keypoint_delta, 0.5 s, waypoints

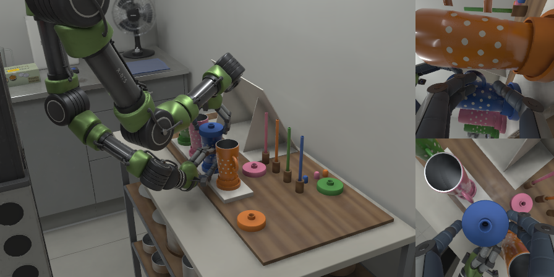R -14 617 1380, 5 96 27, 98 1 -21, 77, tips 0 -47 146, 12 46 147, -12 47 147. L -7 701 1322, 72 -14 68, 10 99 9, 29, tips 0 24 146, 12 -23 147, -12 -23 147. Base. Camera 1698, -2 43 90, 100 4 0

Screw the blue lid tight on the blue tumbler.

R475501522615501512482500404t500516498i500487499m500487499 L500500500501505501500496500t500500500i500499500m500500500
